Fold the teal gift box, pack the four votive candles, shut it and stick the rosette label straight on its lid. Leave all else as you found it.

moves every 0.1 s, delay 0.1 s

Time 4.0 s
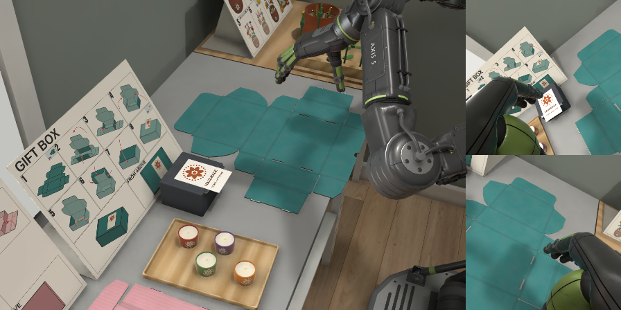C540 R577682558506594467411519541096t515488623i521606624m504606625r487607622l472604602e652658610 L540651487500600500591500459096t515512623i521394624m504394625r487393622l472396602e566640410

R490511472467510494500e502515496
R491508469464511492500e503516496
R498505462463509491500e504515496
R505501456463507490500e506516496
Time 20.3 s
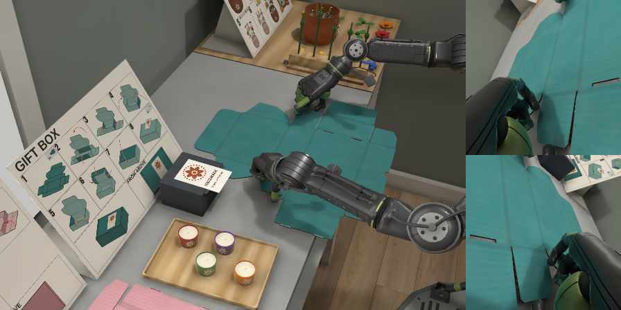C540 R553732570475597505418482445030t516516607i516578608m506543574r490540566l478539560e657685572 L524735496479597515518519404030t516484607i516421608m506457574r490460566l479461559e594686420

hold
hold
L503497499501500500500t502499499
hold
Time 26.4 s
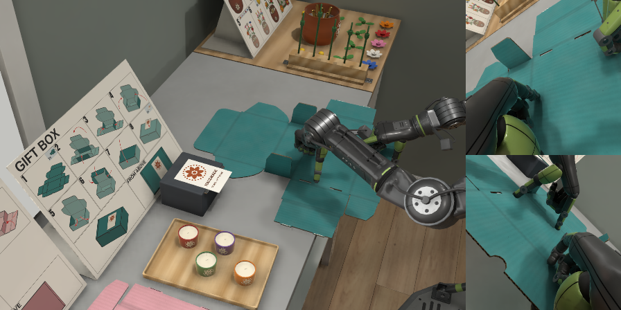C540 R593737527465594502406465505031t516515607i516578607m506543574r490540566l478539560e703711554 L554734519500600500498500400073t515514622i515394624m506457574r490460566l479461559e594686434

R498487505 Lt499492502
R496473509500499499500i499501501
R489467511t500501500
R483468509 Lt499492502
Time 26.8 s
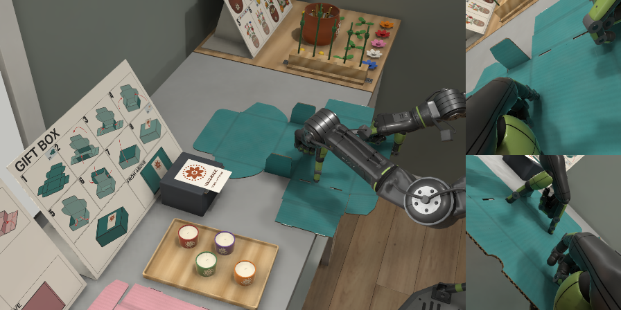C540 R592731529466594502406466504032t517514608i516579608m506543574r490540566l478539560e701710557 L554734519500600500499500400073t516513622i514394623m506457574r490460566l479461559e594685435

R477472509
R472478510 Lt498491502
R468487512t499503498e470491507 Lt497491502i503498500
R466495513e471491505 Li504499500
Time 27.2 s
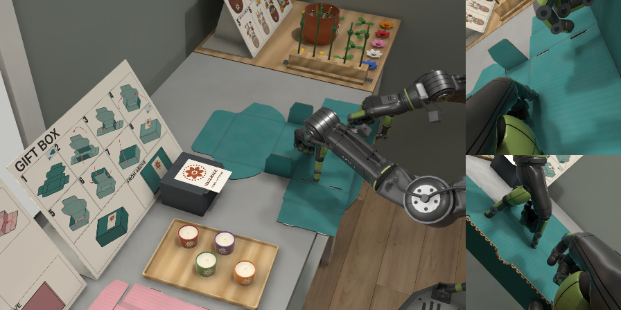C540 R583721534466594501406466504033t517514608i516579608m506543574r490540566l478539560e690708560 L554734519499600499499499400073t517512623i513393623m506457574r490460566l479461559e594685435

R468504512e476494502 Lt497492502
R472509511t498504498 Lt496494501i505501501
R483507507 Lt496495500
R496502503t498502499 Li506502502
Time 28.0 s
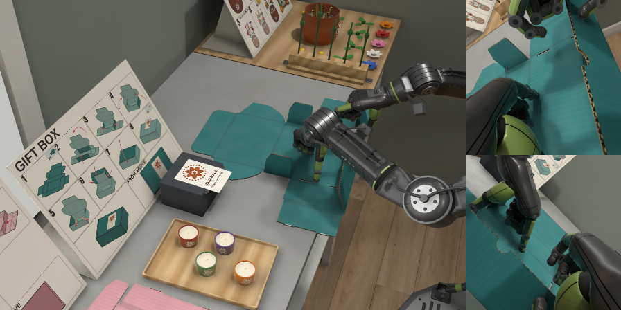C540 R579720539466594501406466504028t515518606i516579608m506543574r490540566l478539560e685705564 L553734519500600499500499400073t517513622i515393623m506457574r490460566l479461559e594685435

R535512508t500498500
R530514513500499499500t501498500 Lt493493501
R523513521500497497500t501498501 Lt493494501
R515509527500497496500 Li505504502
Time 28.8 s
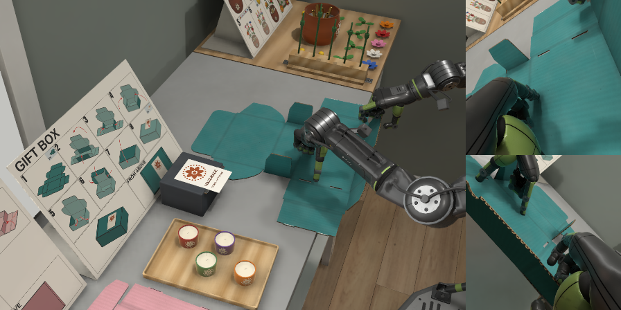C540 R596727551469595501405469501031t516515607i516579608m506543574r490540566l478539560e706699574 L554734520500600500500500400073t516513622i515394623m506457574r490460566l479461559e594686434

Lt492494500i505504502
Lt493494500
R500500499
R500500498 Lt494494501i506505502
Lt496495501
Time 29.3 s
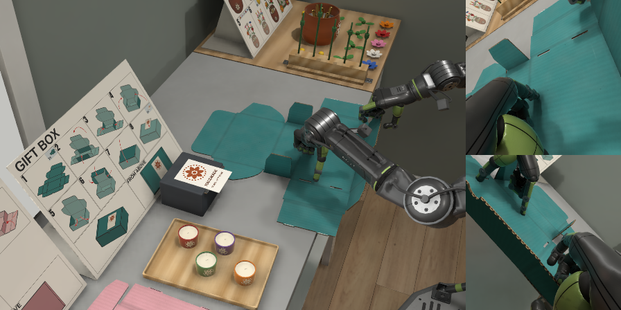C540 R596727550469595501405469501031t516515607i516579608m506543574r490540566l478539560e705699574 L554734520500600500500500400073t515513622i515393623m506457574r490460566l479461559e594685435

hold
Lt501495501
Lt498495501i505506503
Lt498495501
Lt498495501
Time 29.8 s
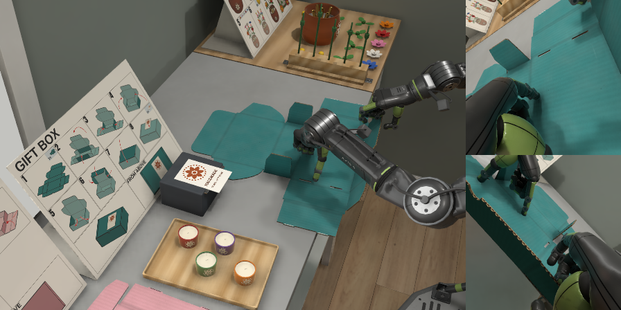C540 R596727550469595501405469501031t516515607i516579608m506543574r490540566l478539560e706699574 L553734520500600501500501400073t515512622i515393623m506457574r490460566l479461559e595686434

R498499501500499500500 Lt500495501
R490498510500495500500 Lt498495501
R480496519499491499500 Lt501496502i505507503
R474491515499487499500
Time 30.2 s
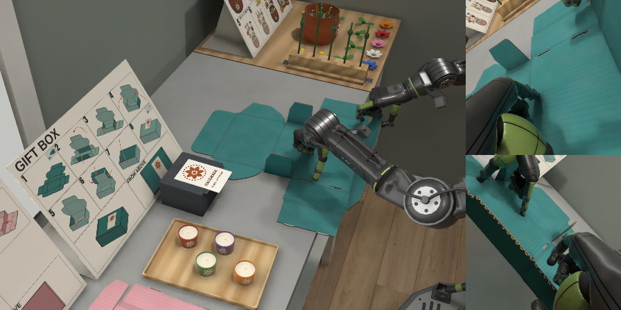C540 R593727553469595499405469496031t516515607i516579608m506543574r490540566l478539560e704697576 L553734520499600501500501400072t515512621i515393623m506457574r490460566l479461559e595686434

R472487505499484500500 Lt497495502
R472487495500483500500 Lt498495501
R474488487500484500500t500501499 Lt497494501i504506502
R479489478499483500500
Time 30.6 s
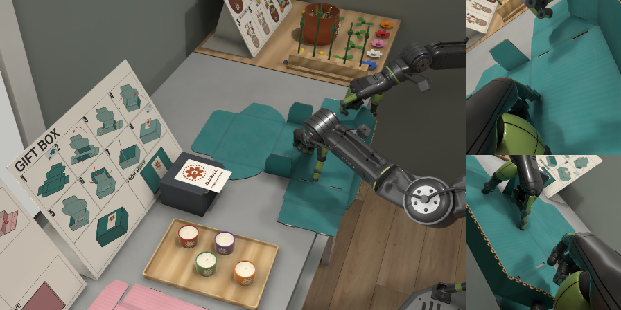C540 R581722554471595492408470474032t516514608i516579608m506543574r490540566l478539560e691688584 L553734520499600501500501400073t516513622i516395624m506457574r490460566l479461559e594686434

R485492473499483500500 Lt497494501
R493495467500483500500t500501499
R502498464500484500500 Lt499494502i504504502
R509502465499485500500 Lt498494502
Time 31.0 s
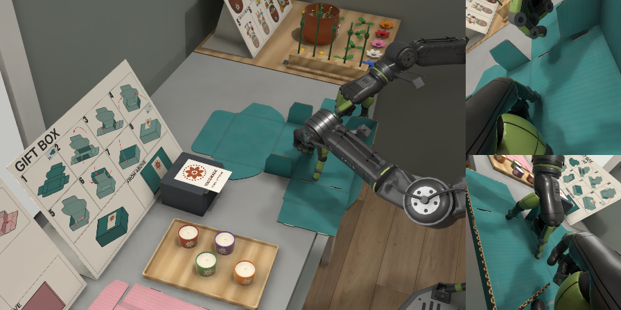C540 R576720543473595485416470454031t516515607i516579608m506543574r490540566l478539560e680686584 L553734520500600501500501400072t515514621i516396624m506457574r490460566l479461559e595686434

R513507468499487500500 Li504504502
R515511474500491500500 Lt502495502i504504502
R514512479500495500500 Lt499495501
R509508488 Lt499495501
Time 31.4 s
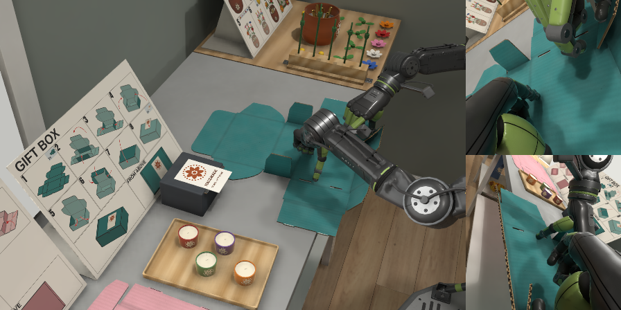C540 R581723528476595480427469439030t515516607i516579608m506543574r490540566l478539560e678688582 L553734520499600501500501400072t516513622i516395624m506457574r490460566l479461559e595686434

R504502496t501499500 Lt501495501
R503489502 Lt497495501
R505475507 Lt498495502i503505502
R501469514 Lt496495502
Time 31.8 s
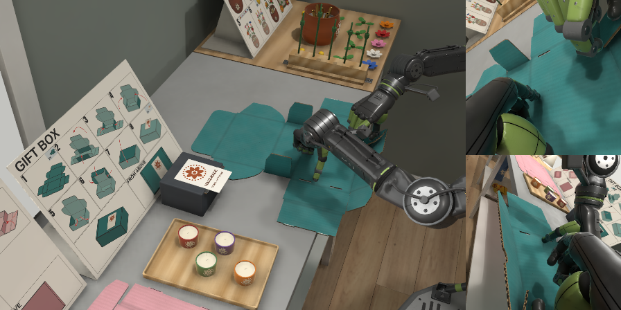C540 R584721527476595480428469438030t516516607i516579608m506543574r490540566l478539560e680688582 L553734520500600501500501400072t516513621i516394624m506457574r490460566l479461559e595686434

R494469519499500501500t500499500 Lt501495502
R486470522498500501500 Lt498495501
R483472523498500501500
R488482515 Lt497495501
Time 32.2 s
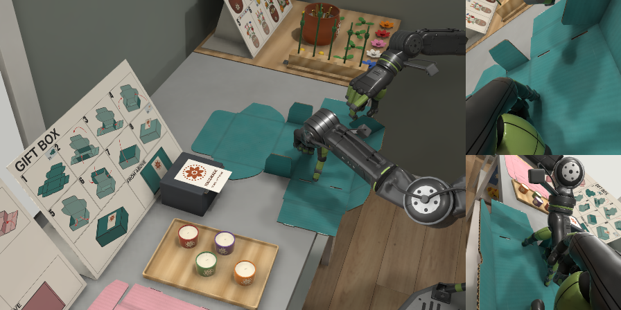C540 R580708536475594478428467439031t516515607i516579608m506543574r490540566l478539560e679683586 L553734520500600501499501400072t515513621i515395624m506457574r490460566l479461559e594686434

Lt498495501i504504502
R500499500500500501500
hold
hold
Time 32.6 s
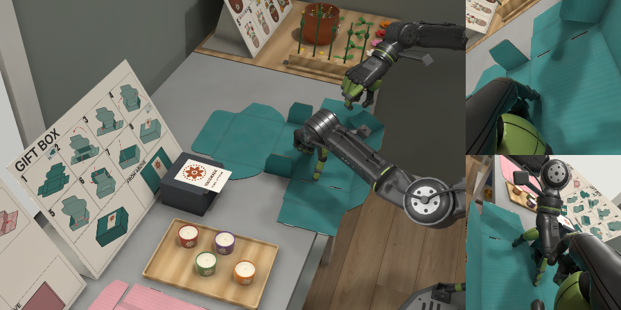C540 R578705538474594478429466439031t516515607i516579608m506543574r490540566l478539560e677681587 L553734520500600501500501400072t515513621i515394624m506457574r490460566l479461559e595686434

Lt499495501
R499500501
R490503517500505500500 Lt498495501
R480506535499511501500 Lt498495502
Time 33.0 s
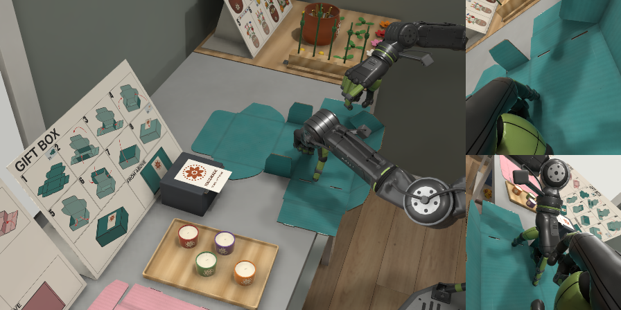C540 R578705539474594478428466439031t516515607i516579608m506543574r490540566l478539560e677681587 L553734520500600501500501400072t515513621i515394624m506457574r490460566l479461559e595686434

R476508544499514501500e497496501
R476508545500514501500 Li504505502
R475507546501514501500 Lt502496501
R475507545500514501500 Lt499495501
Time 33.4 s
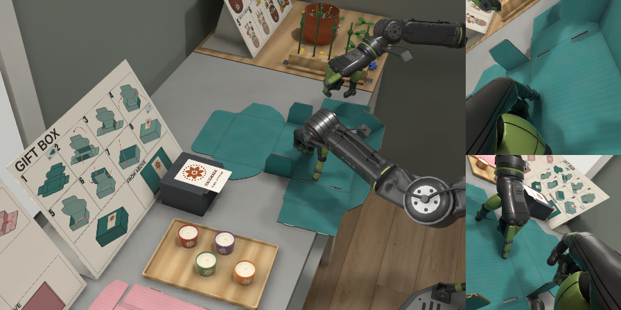C540 R567709559469593482418464456031t516515607i516579608m506543574r490540566l478539560e675680587 L553734520500600501499501400072t515513622i515394624m506457574r490460566l479461559e595685434

R475510544500514501500
R476513541501513502500 Lt497495501i504506502
R480522531501509501500
R485533520500504501500 Lt501496502
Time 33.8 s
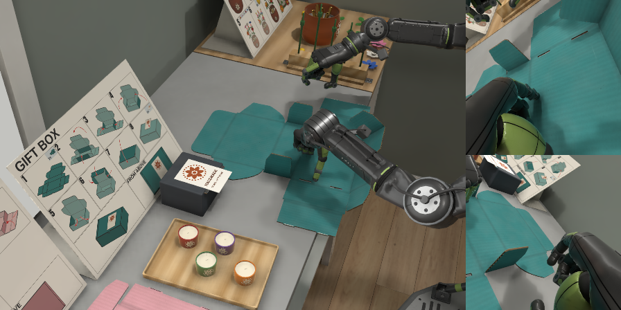C540 R556714578465593489411463473031t516515607i516579608m506543574r490540566l478539560e669680584 L553734520500600501499501400073t515513621i515394623m506457574r490460566l479461559e595686434

R488536512
R491535508 Lt499495502
R494529503 Lt497495501i504506503
R499522500
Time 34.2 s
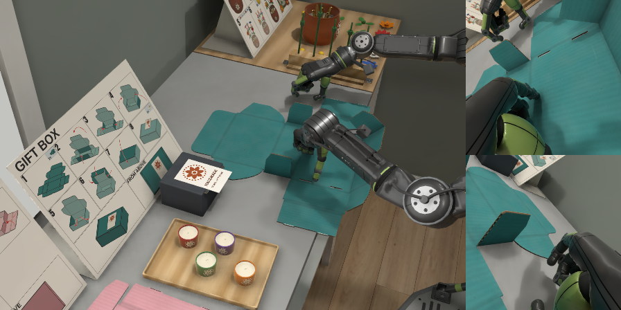C540 R551730584464593489411462475031t516515607i516579608m506543574r490540566l478539560e661683576 L553734520500600501499501400073t516513622i515394623m506457574r490460566l479461559e595686434

R506512498 Lt502495501i504507503
R513507496 Lt499495501
R517507494
R518507493 Lt497495501
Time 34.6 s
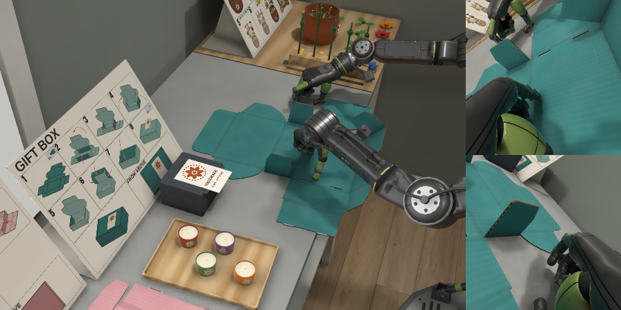C540 R553732583464593490411462475027t514519607i516579608m506543574r490540566l478539560e661685575 L554734520500600501499501400072t515513621i517394624m506457574r490460566l479461559e595685434

R514507495t503495501 Li501507502
R508506497t505494501 Lt503495502i501506502
R503499500t505493501 Lt503495502i500506502
R502491502t506492501 Lt499495502
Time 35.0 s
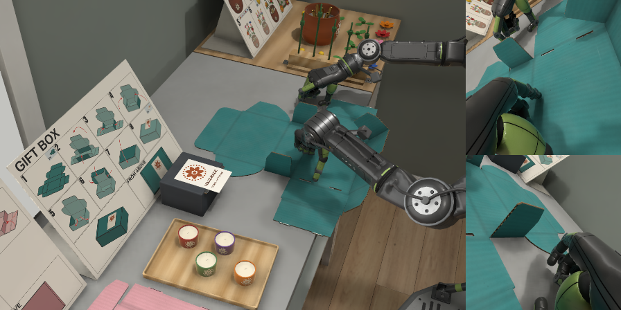C540 R557732582464593490411463474027t513519607i516579608m506543574r490540566l478539560e666686577 L554734520500600502498502400072t514513621i519394624m506457574r490460566l479461559e595686434

R501484504t505493500
R500481504t501498499e503491510 Lt500495502i499506502
R499487503t498502499e501492507 Lt499494502i498506502
Rt497503499e500497502 Lt500494502
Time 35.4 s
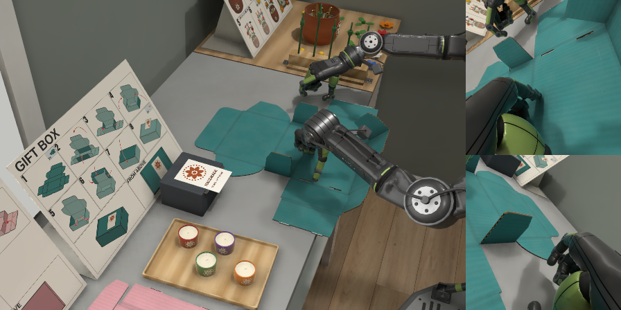C540 R557727583464593490411462475034t519512608i516579608m506543574r490540566l478539560e668684580 L554734520500600502498502400073t513513621i518395624m506457574r490460566l479461559e595686434

R500499499 Lt504495502i498505502
Lt500494501i497505501
R502499499
R517496498500496500500 Lt504495502i497505501
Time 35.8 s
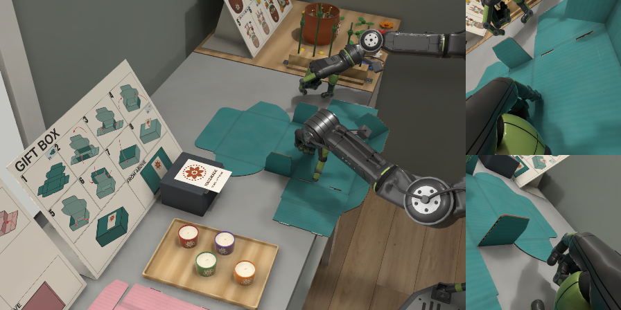C540 R557726583464593489411462475031t516515607i516579608m506543574r490540566l478539560e668683580 L554734520500600501498501400072t513513621i517396624m506457574r490460566l479461559e595686434

R535492498499491501500 Lt499494502i497504501
R544490498499488501500 Lt500494502
R545490496499488501500 Lt501494502i497503501
R545489496498488501500 Lt502494502
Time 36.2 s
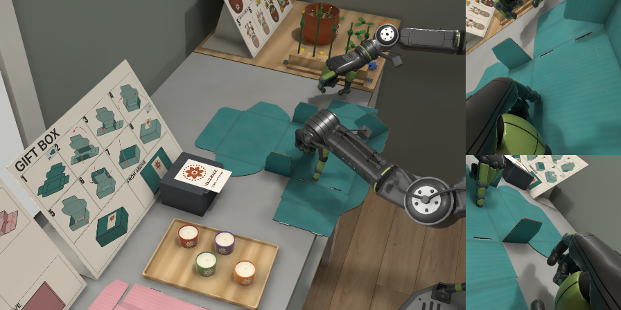C540 R572722582464592485416461463031t516515607i516579608m506543574r490540566l478539560e679684585 L555734520500600502497502400073t512514621i515396624m506457574r490460566l479461559e595686434

R545490496498488501500 Lt505495502i498503501
R543495496498488501500 Lt500494502
R540502497498488501500
R529516498499491501500 Lt501495502
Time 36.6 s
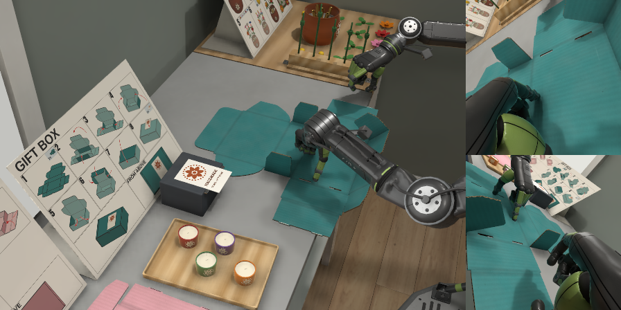C540 R592720581465591477424459450031t516515607i516579608m506543574r490540566l478539560e696682589 L555734520500600501497501400072t513513621i515395624m506457574r490460566l479461559e595686434

R516530498499495500500 Lt502495502
R505537498 Lt505495502
R500536497 Lt501495502
R494524487e493510493 Lt501495502
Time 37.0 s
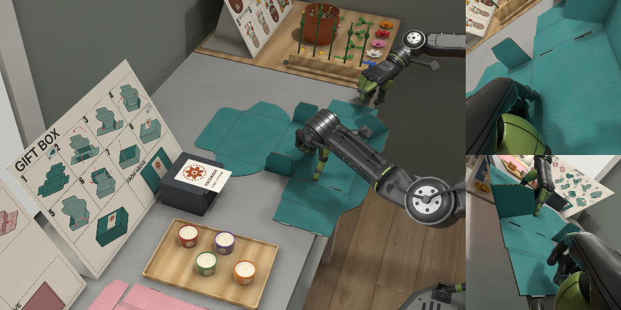C540 R598732580466591474427458446031t516515607i516579608m506543574r490540566l478539560e700686586 L555734520500600501497501400073t513513621i515395624m506457574r490460566l479461559e595686434

R488507476e494504497 Lt502495502i498503501
R488484479 Lt500494502
R492466488501500500500
R494458492 Lt502495502
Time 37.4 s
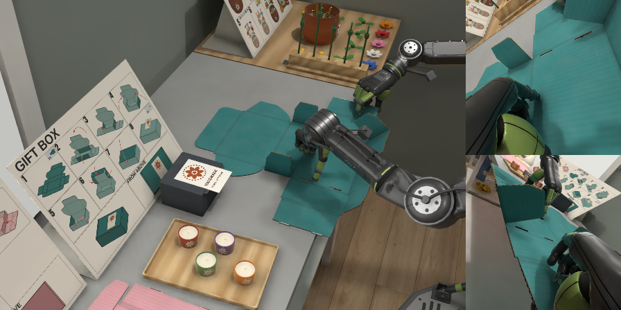C540 R594732572466591474427458446031t516515607i516579608m506543574r490540566l478539560e698688585 L555734520500600501497501400073t512513621i515394624m506457574r490460566l479461559e595686434

R494458489 Lt500494502
R492460484
R489462480
R487466476t500501500 Lt502495502
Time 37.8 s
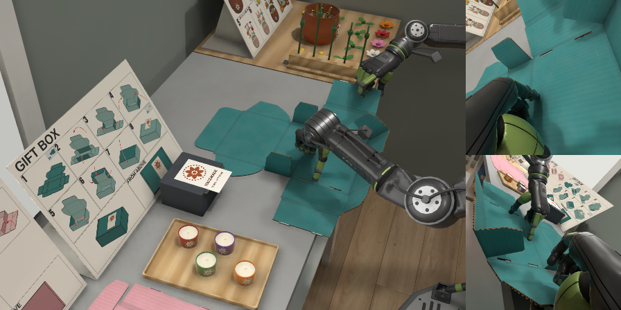C540 R592714566466591475428458445031t516515607i516579608m506543574r490540566l478539560e698682589 L555734520500600501497501400073t512513621i515394624m506457574r490460566l479461559e595686434

R486471471e487491505 Lt500495501
R484475467500501500500 Lt501495501
R483480465 Lt500494501
R482485462
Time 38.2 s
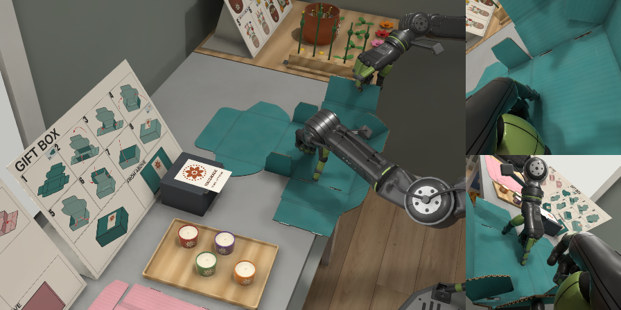C540 R586702553466591475427458446031t516515607i516579608m506543574r490540566l478539560e692679591 L555734520500600501497501400073t512513621i515394624m506457574r490460566l479461559e595686434

R483490463 Lt501495502
R488495475
Lt503495502
Lt505495502
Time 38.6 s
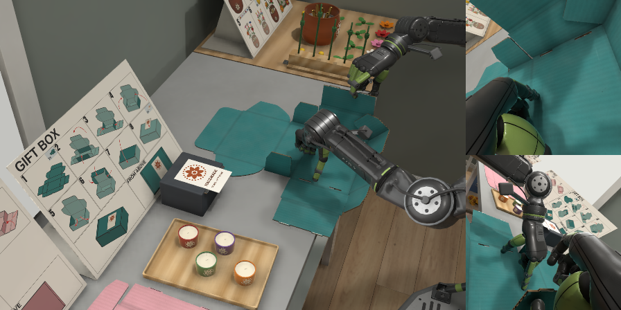C540 R581698541467591474427458446031t516516607i516579608m506543574r490540566l478539560e683680589 L555734520500600501497501400072t512513621i515394624m506457574r490460566l479461559e595686434

Lt500495502
R499500500 Lt500495502
Lt501495502
R498492499501500499500t500497502i499501502 Lt504495501
R496475499502500498500t500497503 Lt500495501
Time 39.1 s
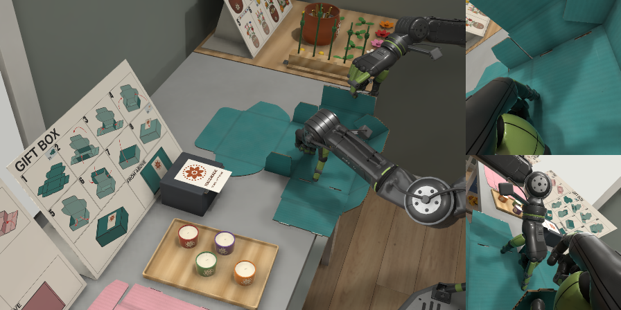C540 R581698541467591474427458446030t516516607i516579608m506543574r490540566l478539560e683680589 L555734520500600501497501400073t512513621i515394624m506457574r490460566l479461559e595686434

R489467492504499495500t500493509i499507512 L500504496t502495503i500505501
R478476478508497490500t500490514i500506513 L500483496t502486506i500513504m500500498r500499498l500500499
R473496473511496487500t500493510i501506509 L499462497t503477506i501524505m500500497r500500497l501500497
R478520479511496489500t500492506i501506505 L500448498t502468503i501532503m500500497r500500497e487482494
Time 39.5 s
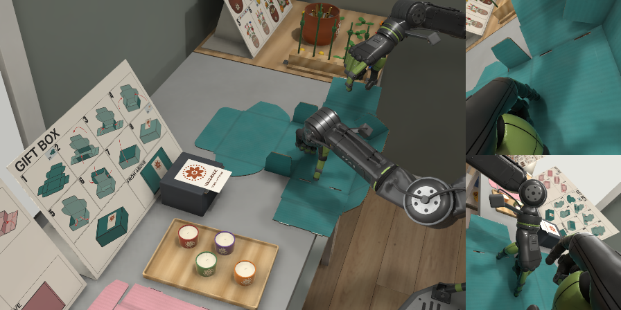C540 R576688537475595479426468441042t516508618i514586620m506543574r490540566l478539560e671675588 L555731519500600499498499400065t514508624i515399625m506457574r490460565l479461559e594685434

R487537487509496491500t502494503i500509503 L506450492501496501500t501480501i501519501m500500497r500500497l501499497e489487486
R491544492508497492500t500491502i500507502 L514460483503490502500t500514497i499482497m500500503r500500503l500500503
R491546494508497492500t500495501i500505501 L518473475505486502500t500522497i499478497
R490547495508496492500t499492499i500507499 L519487472506484502500t500516497
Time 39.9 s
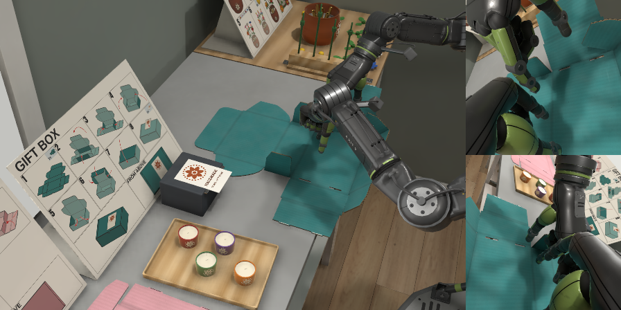C540 R569700531490599491426486434055t517499624i515595625m506543574r490540566l478539560e657675580 L555713517499600500503500400022t515480627i516430629m506457570r490460562l479460556e590681426

R490545495507496493500t499492498i500510497 L518496471507483502500t500504498i500497497
R493539496506497495500i500507498 L518500471507484502500t500498499i500498498
R496532498504498497500 L519499471507484503500t500496499i500502496
R499525499 L521499472506483503500t500494496i500503495
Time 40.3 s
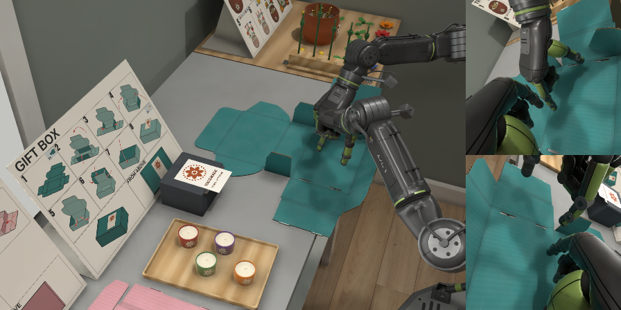C540 R564723529503600502429504430070t515489623i515606623m506543574r490540566l478539560e649678571 L563708503493599510530512405052t515500624i515410625m506457574r490460566l479461560e597688408

R501521500i500499500 L521499472506483502500t500494493i500505493
R502520500e501504496 L520499472506484502500t500495496i500502499
R502518501 L519502473506484503500t500492501i500508498m500500499r500500499l500500499
R503518502 L517509473506483503500t500498497i500503494m500499500r499500500l500501500
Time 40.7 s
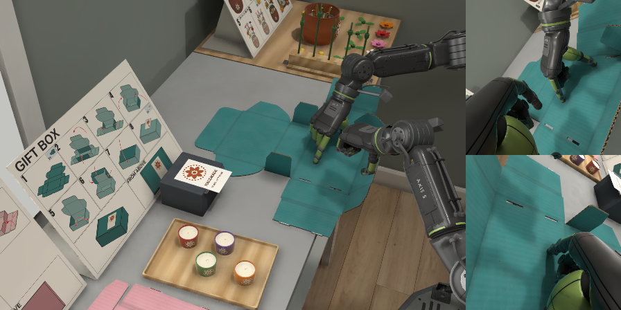C540 R563731529502600502430503429071t515488623i515606623m506543574r490540566l478539560e649680568 L571708491486597518552523418041t515492619i515415619m506457574r490460566l479461560e608693393

L513519478506486502500t500497491i500502492m500500501l500501500
L507532488503492501500t500500491i500500492m500500501r500500501l500500501
Ri500498501 L500540496501497500500t500498493i501502494
Ri500497501 L495540502t500499500i500502500m500500499l500499500
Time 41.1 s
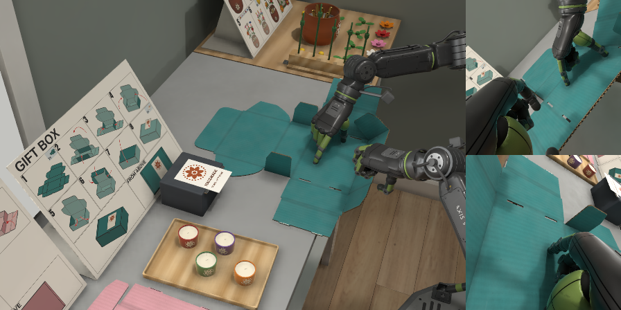C540 R563731529499600500430500429072t515488623i515607623m506543574r490540566l478539560e650681569 L578713482479595522566531431035t515487614i515419613m506456574r490460566l478462560e624699383

L491534505t500494499i501506499m500500497r500500498l501499498
L486526508t500499500i500501499m500500499r500500499l501500499
Ri500497501 L485517508t500497499i500503498m500500499r500500499l500500499
Ri500495501 Lt501501497i500497499m500500502r500500501l500500501
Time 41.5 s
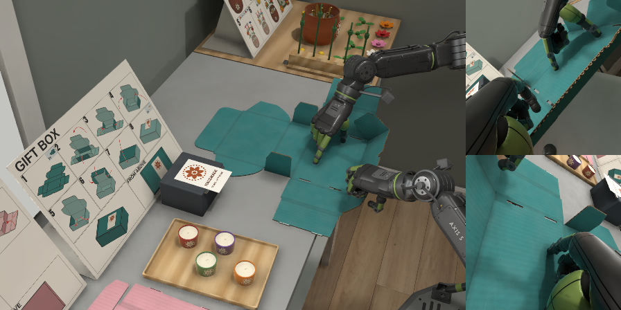C540 R563731529499600500430499429072t515488623i515606623m506543574r490540566l478539560e650681569 L575730484479595522567531432028t515483610i516424609m506456573r490460565l479460559e628702385

Ri500494502 L497501501l500500501
Ri500492502 Lt500501498
Ri500491503
Ri500490503
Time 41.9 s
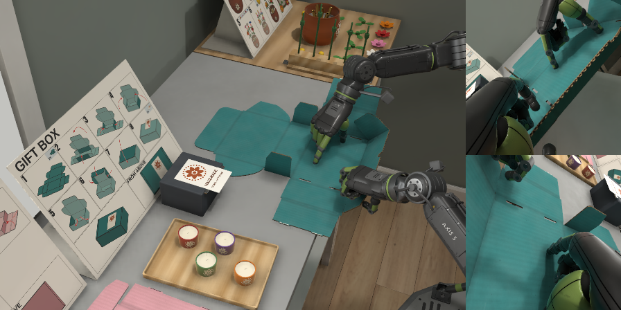C540 R563731529499600499430499429072t515488623i515606623m506543574r490540566l478539560e650681569 L573732485478595522567531432030t516484607i516422608m506456574r490460566l479461560e627702387

Ri500489503
Ri500488503 L497502501
Ri501488503
Ri501488503 L498501501
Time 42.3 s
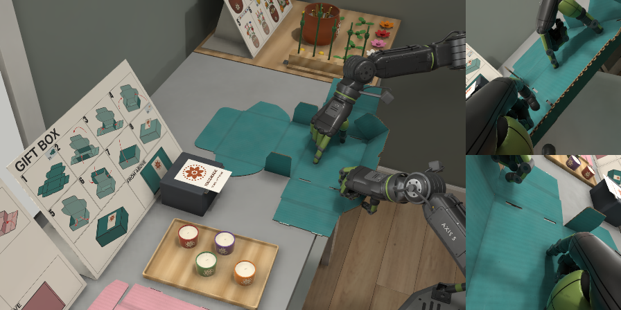C540 R563731528499600499430498429070t515488623i515603624m506543574r490540566l478539560e650681568 L572732485478595522567531432030t516484607i516421608m506456574r490460566l479461560e627702387

hold
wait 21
L496499501
L484491504500504500500
L472484509500508500500
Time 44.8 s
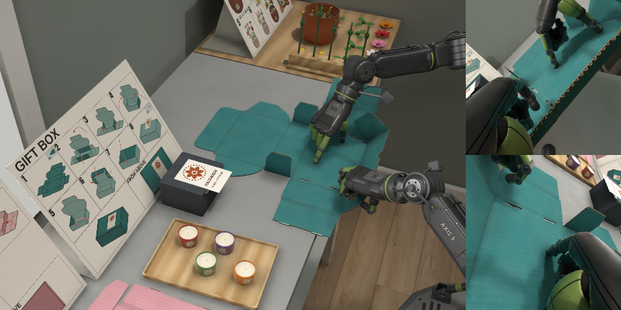C540 R563731528499600499430499429070t515488623i515603625m506543574r490540566l478539560e650681568 L572732485478595522567531432030t516484607i516421608m506456574r490460566l479461560e627702387

L470481517499513500500
L476482525500517500500
L485485531501518500500
L495489534500518500500
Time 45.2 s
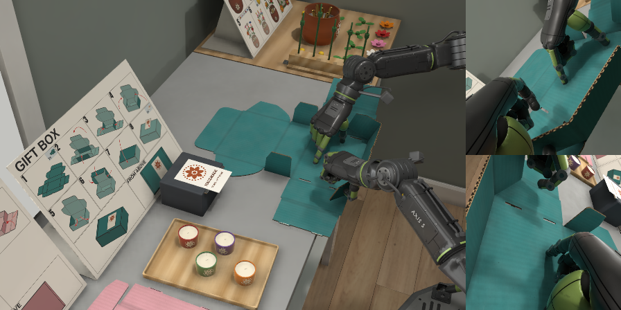C540 R563731528499600499430499429070t515488623i515602625m506543574r490540566l478539560e650681568 L561725492483595525553531421031t516485608i516421608m506456575r490460566l479461560e611694391

L509493534500519499500
L521496531500519499500
L529502525500517500500t500500499
L533508519500515500500
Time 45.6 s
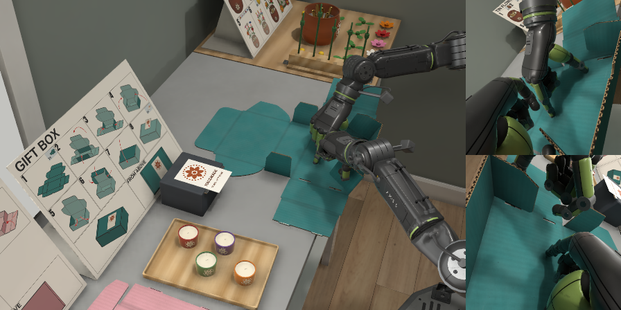C540 R563731528499600499430498429070t515488623i516602625m506543574r490540566l478539560e650681568 L565722507491595529528530409031t515485607i516421608m506456575r490460566l479461560e601689399

L531512512501511499500t501500499
L526514507501506499500
L515510503500503500500
L505501500
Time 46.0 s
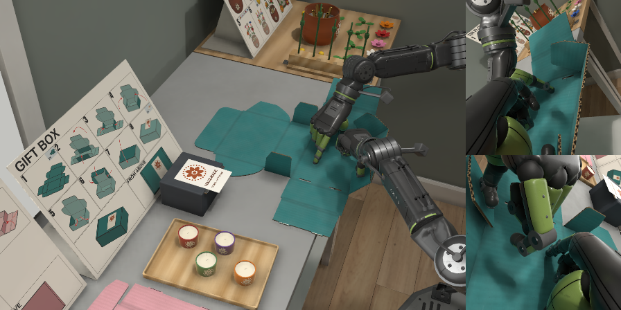C540 R563731528499600499430498429070t515488623i516602625m506543574r490540566l478539560e650681568 L578726512496595531513531406030t515484607i516421608m506456575r490460566l479461560e602691402

L500487495500499499500
L498475491t502501500
L491470490501499500500
L481469491502500500500t501501500
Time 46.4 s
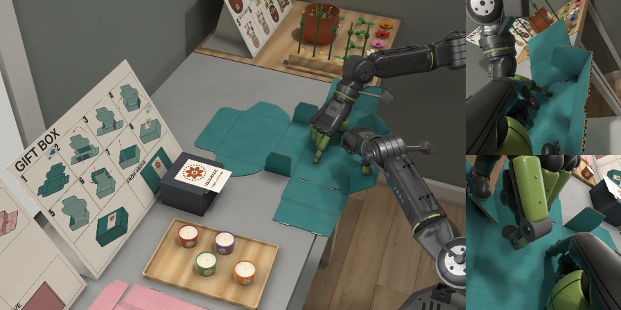C540 R563731528499600499430498429070t515488623i516602625m506543574r490540566l478539560e650681568 L580721511496595531512531406030t516484607i516421608m506456575r490460566l479461560e601690400

Ri500489502 L474470492502501500500t500501500
L471473494502501500500t499500500
L481484497
hold
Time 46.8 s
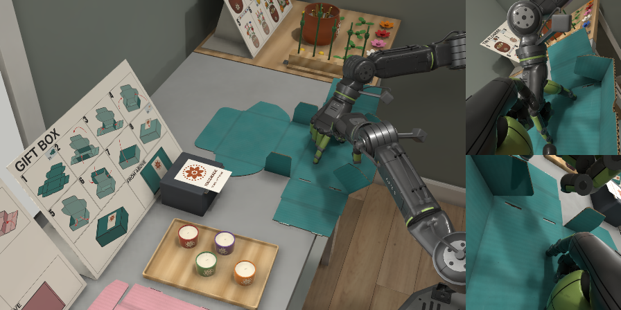C540 R563731528499600499430498429070t515488623i515602625m506543574r490540566l478539560e650681568 L571710507496594533512533406031t517485607i516421608m506456575r490460566l479461560e596683398

hold
L500500500
hold
hold
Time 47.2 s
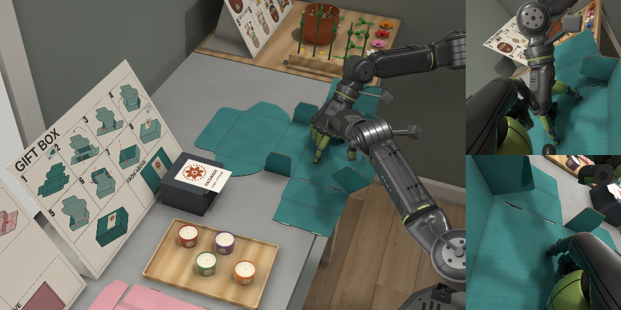C540 R563731528498600499430498429070t515488623i515602624m506543574r490540566l478539560e650681568 L568707507496594534511534407031t516484607i516421608m506456575r490460566l479461560e596682398

hold
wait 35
L491505480501500500500
L482511459503500501500
L479513451503499501500
